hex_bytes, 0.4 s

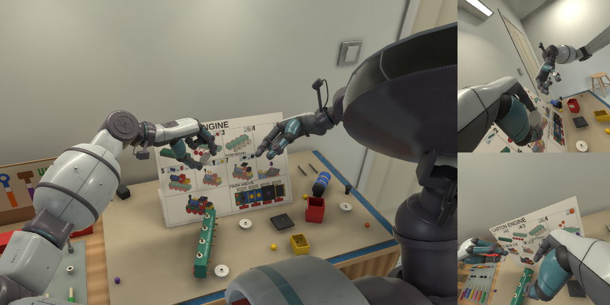R 114 563 833, -71 46 -53, -31 48 82, 34, tips 21 21 153, 21 95 155, 9 54 93. L -56 578 829, 51 85 16, -68 51 -53, 20, tips 22 -28 153, 23 -82 155, 8 -55 79. Base. Camera 822, 1 56 83, 100 -2 0

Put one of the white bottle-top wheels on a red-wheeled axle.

50B7288AA6D459F72BB728008008008008008008008008008E6A17A654A7742936F58800800800800800800800800800800800800
